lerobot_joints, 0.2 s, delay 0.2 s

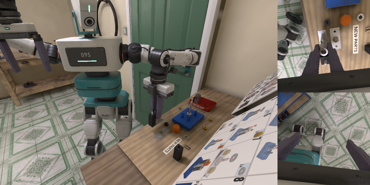R joints 132 44 -87 114 -48 105 -103, 305 -165 1158, 0 0 -100, 0 -100 0, 128. L joints 43 84 -34 131 93 -100 -1, 315 355 942, 0 0 -100, 72 69 0, 20. Torso joints 342. Camera 784 307 1309, -88 -6 -48, -5 100 -2
{"right_j1.pos": 132.0, "right_j2.pos": 43.9, "right_j3.pos": -87.1, "right_j4.pos": 114.2, "right_j5.pos": -47.9, "right_j6.pos": 104.9, "right_j7.pos": -102.9, "right_grip.pos": 100, "left_j1.pos": 43.2, "left_j2.pos": 84.2, "left_j3.pos": -33.5, "left_j4.pos": 130.9, "left_j5.pos": 93.2, "left_j6.pos": -100.1, "left_j7.pos": -1.3, "left_grip.pos": 16, "t1.pos": 341.8}

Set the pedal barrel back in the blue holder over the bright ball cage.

{"right_j1.pos": 131.9, "right_j2.pos": 43.9, "right_j3.pos": -87.1, "right_j4.pos": 114.3, "right_j5.pos": -47.9, "right_j6.pos": 104.9, "right_j7.pos": -102.9, "right_grip.pos": 100, "left_j1.pos": 49.9, "left_j2.pos": 100.2, "left_j3.pos": -31.4, "left_j4.pos": 124.9, "left_j5.pos": 106.5, "left_j6.pos": -101.5, "left_j7.pos": -16.2, "left_grip.pos": 0, "t1.pos": 342.0}
